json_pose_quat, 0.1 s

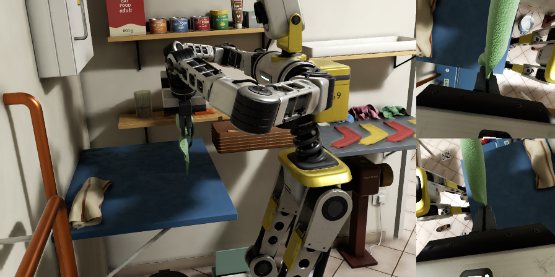R 358 -231 245, 3 58 -82, 100 -5 0, 3. L 374 106 246, -1 -31 -95, -100 4 0, 4. Base. Camera 483 1213 588, -14 -94 -31, -98 17 -5
{"right": {"position": [0.358, -0.231, 0.245], "rotation": [0.210, -0.690, -0.658, -0.218], "gripper": 0.003}, "left": {"position": [0.374, 0.106, 0.246], "rotation": [0.113, 0.683, -0.714, 0.108], "gripper": 0.004}, "base": [0.000, 0.000, 0.000]}

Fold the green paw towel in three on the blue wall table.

{"right": {"gripper": 0.004}, "left": {"gripper": 0.005}}
